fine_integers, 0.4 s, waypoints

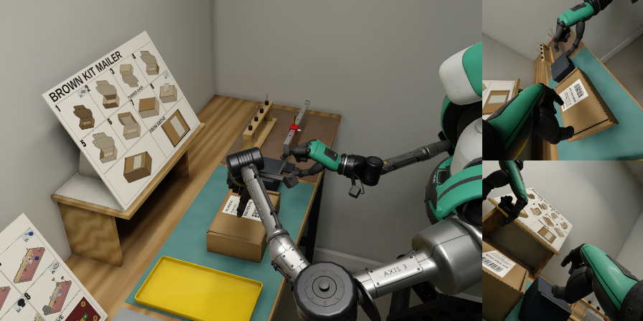R 471 -156 141, 84 2 -55, 54 9 83, 28, tips 15 17 124, 15 76 125, 6 44 74, -10 40 66, -21 39 59. L 524 66 153, 19 4 -98, -19 98 1, 32, tips 15 -14 124, 15 -79 126, 6 -43 74, -10 -40 66, -21 -39 59. Base. Camera 205 873 871, 31 -77 -56, -93 -38 1
47093,-15614,14109,15357,16940,8547,2771,1499,1742,12423,1523,7625,12525,574,4400,7392,-991,4027,6574,-2146,3920,5931,52350,6620,15304,-2757,29382,403,3175,1470,-1448,12428,1467,-7908,12556,614,-4339,7393,-977,-4012,6572,-2149,-3908,5930,0,0,0

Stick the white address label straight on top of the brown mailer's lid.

47113,-15651,14073,15370,16936,8552,2737,1462,1752,12420,1507,7579,12521,568,4394,7393,-997,4043,6529,-2141,3947,5936,52482,7208,15742,-2757,29418,459,3237,1448,-1408,12406,1471,-7900,12533,612,-4368,7356,-981,-4024,6496,-2131,-3910,5935,3,1,0
